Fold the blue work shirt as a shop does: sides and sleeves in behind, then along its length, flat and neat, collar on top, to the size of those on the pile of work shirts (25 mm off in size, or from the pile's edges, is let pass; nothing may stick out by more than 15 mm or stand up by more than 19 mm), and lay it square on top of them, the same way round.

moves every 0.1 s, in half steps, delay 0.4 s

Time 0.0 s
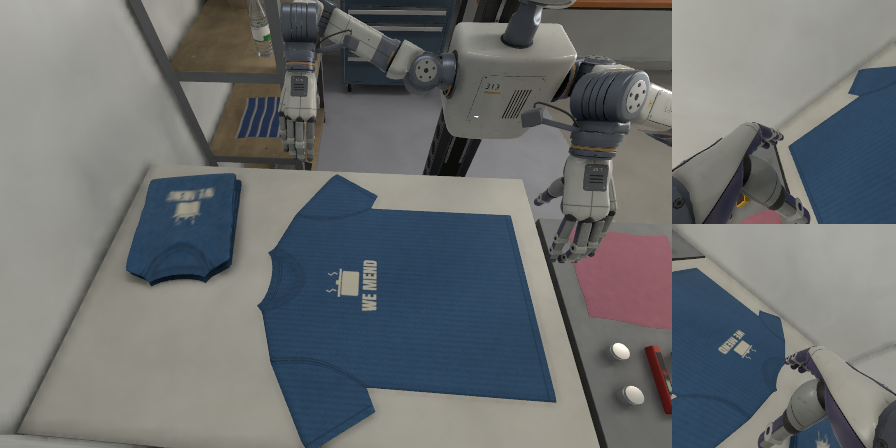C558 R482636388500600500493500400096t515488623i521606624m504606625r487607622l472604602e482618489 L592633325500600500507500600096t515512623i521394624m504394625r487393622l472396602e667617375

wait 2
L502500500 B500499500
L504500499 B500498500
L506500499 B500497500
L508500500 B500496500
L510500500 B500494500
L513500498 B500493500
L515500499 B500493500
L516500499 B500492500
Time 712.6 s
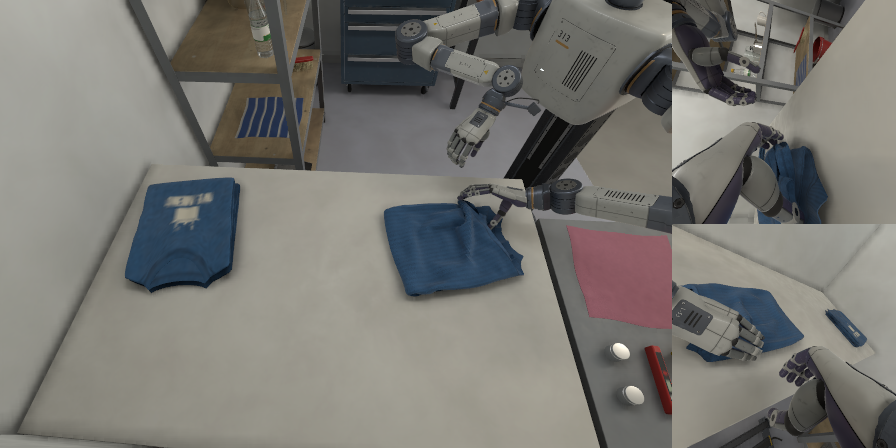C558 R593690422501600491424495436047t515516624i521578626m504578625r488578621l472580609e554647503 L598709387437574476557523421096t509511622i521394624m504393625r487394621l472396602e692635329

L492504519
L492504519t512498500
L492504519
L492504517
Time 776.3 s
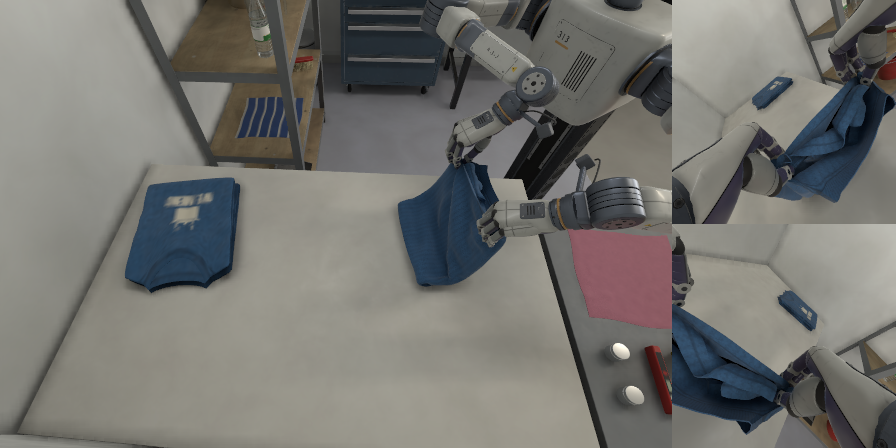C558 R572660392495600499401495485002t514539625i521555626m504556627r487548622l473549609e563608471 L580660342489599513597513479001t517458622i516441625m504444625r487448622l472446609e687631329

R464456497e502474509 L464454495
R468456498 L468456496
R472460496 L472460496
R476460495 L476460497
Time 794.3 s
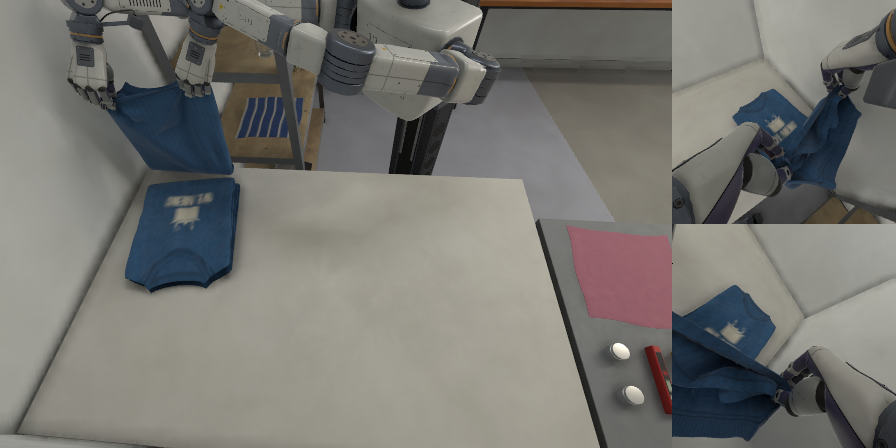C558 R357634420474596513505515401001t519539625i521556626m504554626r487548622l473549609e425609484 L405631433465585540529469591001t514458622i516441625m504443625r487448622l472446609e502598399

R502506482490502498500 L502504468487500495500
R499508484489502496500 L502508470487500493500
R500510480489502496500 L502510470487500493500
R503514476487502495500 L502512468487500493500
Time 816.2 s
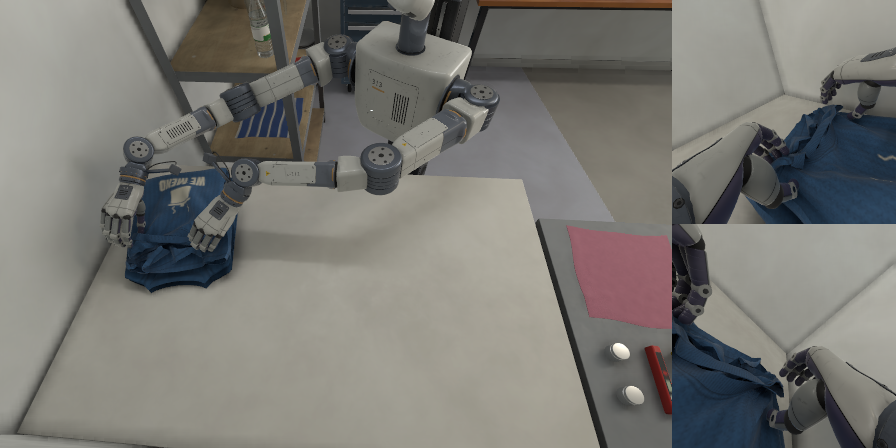C558 R361691356484588455498454411047t515516625i521578626m504579625r488578622l472580609e424664457 L407694359454589497541524588036t516477624i521427625m504425625r487427622l472425609e523656381

R505502495e520476473 L499502496
Re509490487
L500500500
hold
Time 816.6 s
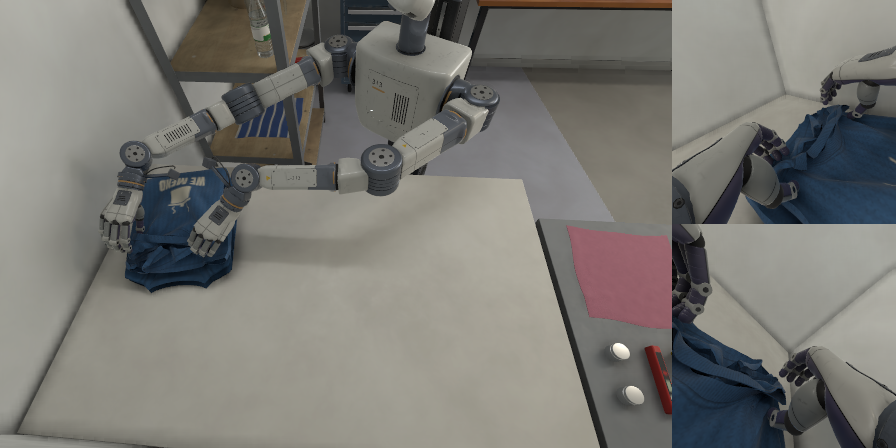C558 R362692353483589457499457410047t515516624i521578626m504578625r488578622l472580609e429658448 L407695356454589497541524588038t515480625i521426625m504426625r487426622l472423609e523656381

hold
hold
hold
Rt500501500i500498500m500499500r500499500 Lt500499500i500501500r500502500l500501500
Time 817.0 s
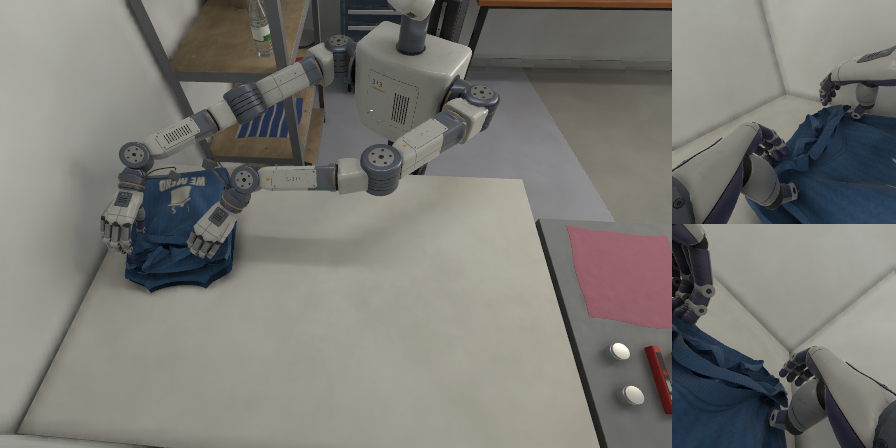C558 R362693353483589458499457410047t515516624i521578626m504578625r488578622l472580609e432655444 L407695356454589497541524588039t515480624i521426625m504426625r487426622l472423609e523656381

Rt500505500i500494500m500495500r500495500l500496500 L500500498t500495500i500505500m500504500r500505500l500505500
Rt500505500 L501500496r500505500
Rt500505500i500494500m500495500r500495500l500496500 Lt500495500i500505500m500504500r500506500l501505500
Rt500504500i500494500m500495500r500495500l500495500 Lt500496500i500505500m500504500r500506500l501505500
Rt500504500i500494500m500495500r500495500 Lt500496500i500504500m500504500r500506500l500505500
Rt500504500i500494500m500495500r500495500l500495500 Lt500496500i500505500m500504500r500506500l500505500
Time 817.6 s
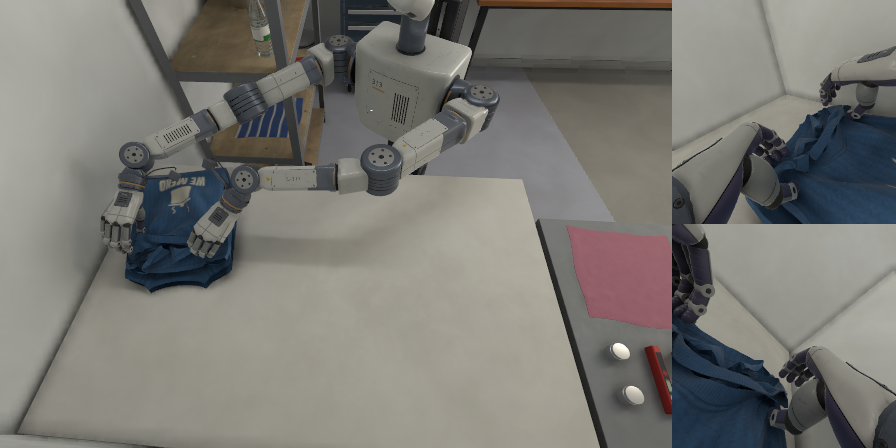C558 R362692353483589458499457410043t515517624i521575626m504576625r488576622l472579609e432654443 L407695356454589497541524588036t515479624i521428625m504427625r487428622l472425609e523656381

Rt500505500i500494500m500495500r500495500l500495500 Lt500496500i500505500m500504500r500506500l500505500
Rt500505500i500494500m500495500r500495500l501495500e492506509 Lt500496500i500505500m500504500r500506500l500505500
Rt500505500i500493500m500495500r500495500l501494500e492506511 Lt500495500i500505500m500504500r500506500l500505500
Rt500505500i500493500m500495500r500495500l500494500e492504509 Lt500495500i500505500m500504500r500506500l500505500
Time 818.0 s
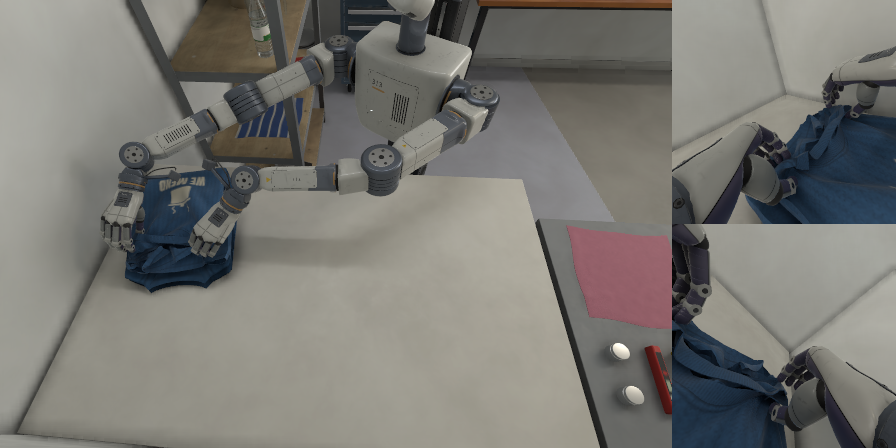C558 R362692353483589458498457410030t515523625i521567626m504569625r488570622l472573609e432654443 L407695355454589497541524588025t515473624i521434625m504433625r487436622l473432609e523656381

Rt500505500i500493500m500495500r500495500l500495500e494504507 Lt500495500i500505500m500504500r500506500l500505500
Rt500505500i500493499m500495500r500495500l500495500e494502507 Lt500495500i500505500m500504500r500506500l500505500
Rt500505500i500493499m500495500r500495500l500494500e494502507 Lt499495500i500505500m500504500r500506499l500505500
Rt500506500i500494499m500495500r500495500l500494500e494502507 Lt499495500i500506500m500504500l500505500
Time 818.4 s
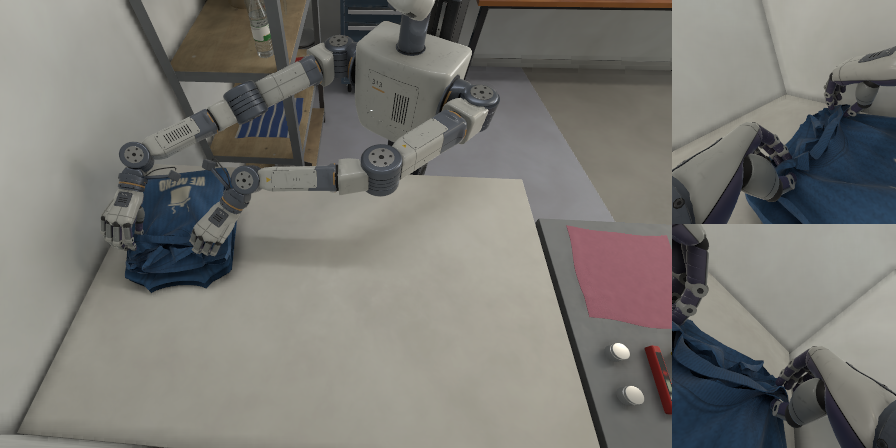C558 R362692353483589458499457410018t515529625i521560626m504563625r488563622l473567609e432655444 L407695355454589497541524588014t515468625i521440625m504438625r487443622l472438609e523656381

Rt500506500m500495500r500495500l500494500e494502507 Lt500494500i500506499m500505500l500506500
Rt500507500m500494500r500495500l500494500e494502507 Lt500492499i500507498m500505500
Rt500509499m500494499r500494500l500494500e495502505 Lt500494499m500505500l501503500
Rt500506498i499498499m500496499r500495500e495502505 Lt500496498i499504499m500506499
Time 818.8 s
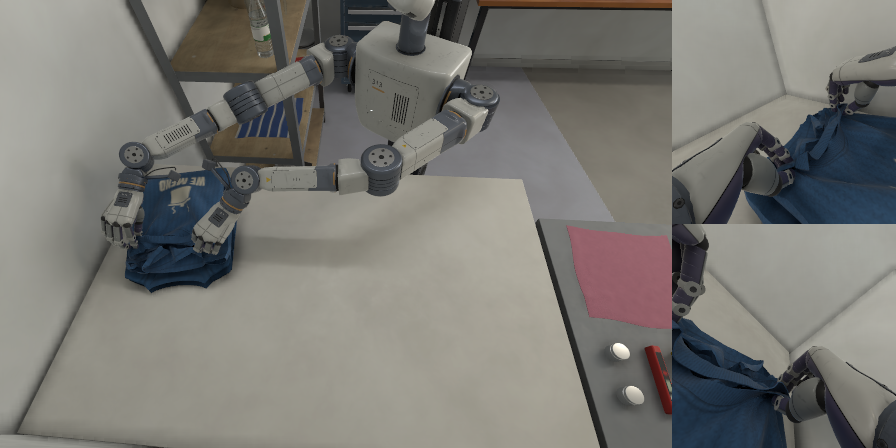C558 R362692353483589458499457410004t515534625i521551626m504557626r488557622l472559609e432655444 L407695355454589497541524588003t515463625i521446626m504443625r487451622l472445609e523656381

Rt502521493i498489496m500495497e495502505 Lm500507499
Rt504535484i497481492m501491495e495502505 Lt501480493i498511496m500505497
Rt506545475i497475487m501488493e492506509 L500500498t503465485i498518492m501507495
R500502498e492514511 L501500496t506454475i497524488m501510493
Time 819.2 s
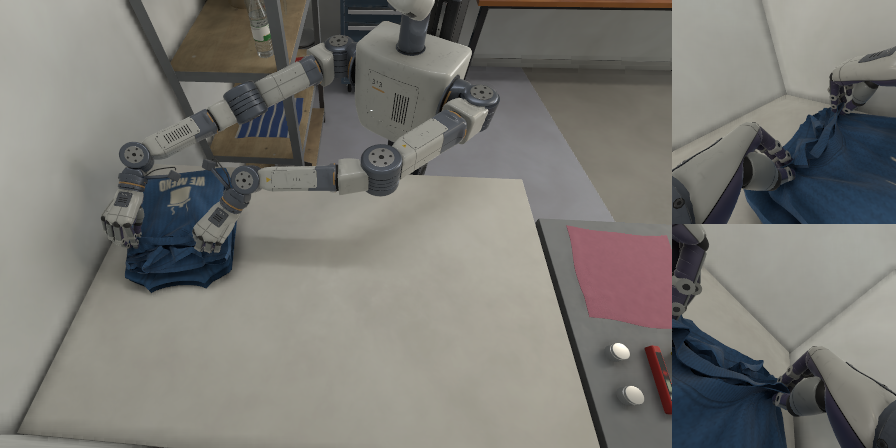C558 R362692353483589458499457410000t515537626i522551626m504552626r488550622l472552610e432655444 L407695355454589497541524588000t515462626i522447626m504446626r487453621l472450609e523656381

Ri496475487e489516512 L502500492
Re492512511 L500500492
R500502498e494512509 L499500494
Re506520493 L501500496
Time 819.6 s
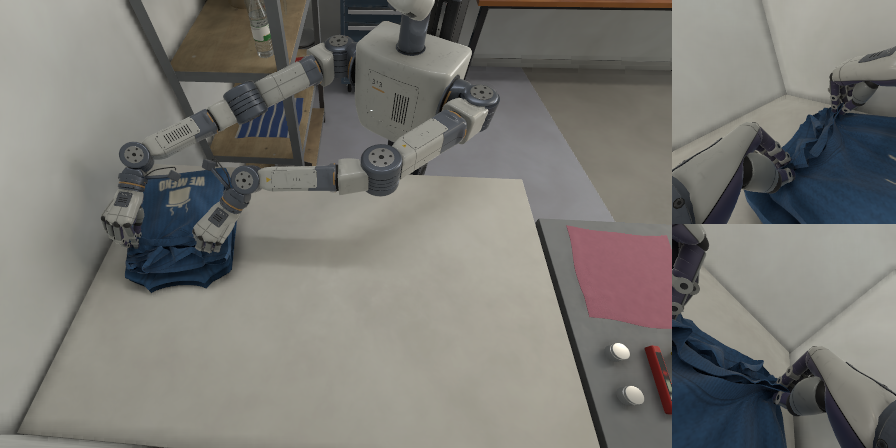C558 R362692353483589458499457410000t515538626i522551626m503551626r488547622l472550610e432655444 L407695355454589497541524588000t515462626i521448626m504448626r487453621l473451609e523656381

Re498506502 L501500494
R500500500500502500500e503496495 L502498492m501513493
R498502500e508490491 L501498494
Re506492493 L501500494
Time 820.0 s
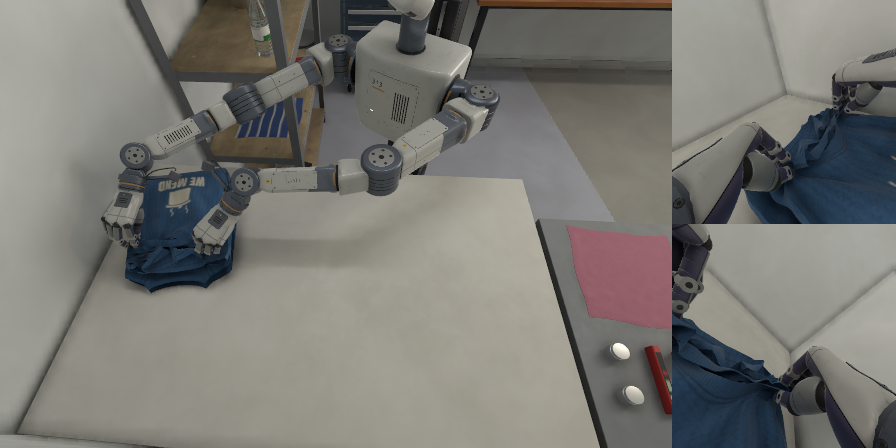C558 R362693352483589458499457410000t514539625i521552626m501550625r488547622l472550610e430657446 L407695354454589497541524588000t515461625i522448626m504447626r487453621l473451609e523656381

R500500500500500500500 L501502496
R500500500
hold
hold
